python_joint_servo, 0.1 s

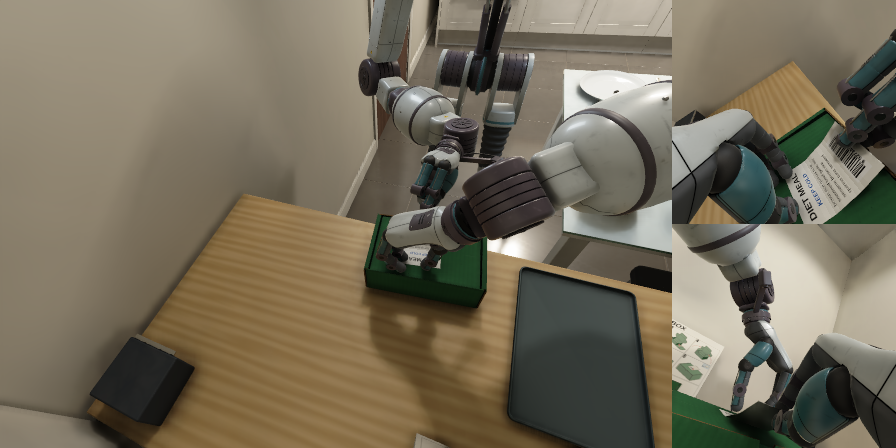R joints 6 15 -42 111 -84 -57 91, 592 -42 956, 88 -13 -46, 43 -20 88, 0, tips 21 47 153, 25 64 155, 9 54 91. L joints 76 26 -83 78 95 -57 -43, 702 -35 941, -1 5 -100, -6 100 5, 24, tips 21 -36 153, 30 -81 155, 5 -80 154. Torso joints 569. Base. Camera 1033 13 1500, -52 -32 -79, -37 92 -13
right.servo_j([0.108, 0.269, -0.727, 1.933, -1.458, -0.995, 1.588])
right.gripper.move(0.000)
right.move_thumb(0.021, 0.047, 0.153)
right.move_index(0.025, 0.064, 0.155)
right.move_middle(0.009, 0.054, 0.091)
left.servo_j([1.321, 0.460, -1.445, 1.362, 1.656, -1.000, -0.744])
left.gripper.move(0.024)
left.move_thumb(0.021, -0.036, 0.153)
left.move_index(0.030, -0.081, 0.155)
left.move_middle(0.005, -0.080, 0.154)
torso.move(0.569)
base.move(0.000, 0.000, 0.000)

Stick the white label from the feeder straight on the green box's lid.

right.servo_j([0.110, 0.269, -0.726, 1.932, -1.457, -0.994, 1.587])
right.move_thumb(0.022, 0.055, 0.151)
right.move_index(0.026, 0.058, 0.153)
right.move_middle(0.009, 0.054, 0.087)
left.servo_j([1.322, 0.458, -1.451, 1.359, 1.648, -1.000, -0.743])
left.gripper.move(0.025)
left.move_thumb(0.021, -0.035, 0.153)
left.move_index(0.030, -0.082, 0.155)
